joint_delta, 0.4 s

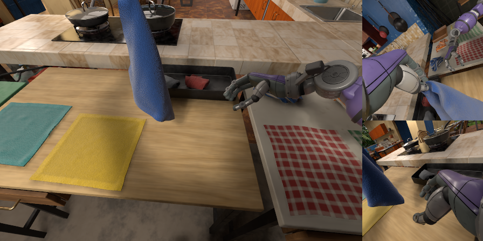R joints 87 65 -69 100 -60 38 -166, 523 -154 991, -20 76 -62, 97 25 0, 42, tips 15 19 125, 21 75 125, 4 76 125, -13 75 122. L joints 135 41 -77 76 123 -73 -32, 559 99 1249, 12 -21 -97, -30 92 -24, 0, tips 15 -40 125, 21 -56 125, 2 -51 127, -13 -47 122. Torso joints 426. Base. Head 0 49. Camera 166 -2 1305, 66 0 -75, 0 -100 0

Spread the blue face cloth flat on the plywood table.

R502498499499497500503501t500500500i500500500m500500500r500500500 L499500500497501499497500t502476490i499513495m502510495r500500500 B493486500 E500500
